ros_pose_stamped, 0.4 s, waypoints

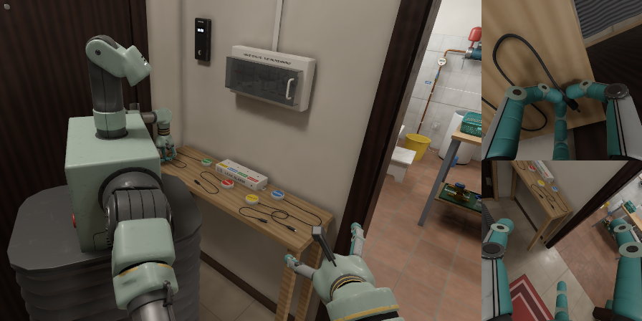R 373 -382 1135, 50 73 -47, 85 -52 8, 142, tips 0 -82 147, 71 41 147, -71 41 147. L 286 737 820, 2 0 -100, -85 -53 -2, 6, tips 0 16 132, 5 -5 131, -8 -7 130. Base. Camera -2 -707 1569, 40 80 -45, 91 -41 7
right_pose: {position: {x: 0.3731, y: -0.3817, z: 1.1349}, orientation: {x: -0.737, y: -0.435, z: -0.467, w: 0.221}}
right_gripper: {position: 0.1421}
right_thumb: {thumb_x: 0.0000, thumb_y: -0.0818, thumb_z: 0.1467}
right_index: {index_x: 0.0707, index_y: 0.0408, index_z: 0.1467}
right_middle: {middle_x: -0.0707, middle_y: 0.0408, middle_z: 0.1467}
left_pose: {position: {x: 0.2861, y: 0.7367, z: 0.8198}, orientation: {x: -0.874, y: 0.486, z: -0.008, w: 0.007}}
left_gripper: {position: 0.0058}
left_thumb: {thumb_x: 0.0000, thumb_y: 0.0156, thumb_z: 0.1321}
left_index: {index_x: 0.0048, index_y: -0.0048, index_z: 0.1307}
left_middle: {middle_x: -0.0079, middle_y: -0.0066, middle_z: 0.1303}
base: {forward: 0.0000, left: 0.0000, turn_left: 0.000}

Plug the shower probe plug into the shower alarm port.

right_pose: {position: {x: 0.3727, y: -0.3820, z: 1.1349}, orientation: {x: -0.737, y: -0.435, z: -0.468, w: 0.221}}
left_pose: {position: {x: 0.3439, y: 0.7481, z: 0.9007}, orientation: {x: -0.909, y: 0.400, z: -0.088, w: 0.071}}
left_gripper: {position: 0.0000}
left_thumb: {thumb_x: 0.0000, thumb_y: 0.0059, thumb_z: 0.1265}
left_index: {index_x: -0.0002, index_y: 0.0041, index_z: 0.1247}
left_middle: {middle_x: -0.0039, middle_y: 0.0013, middle_z: 0.1253}
base: {forward: -0.0002, left: -0.0001, turn_left: 0.000}
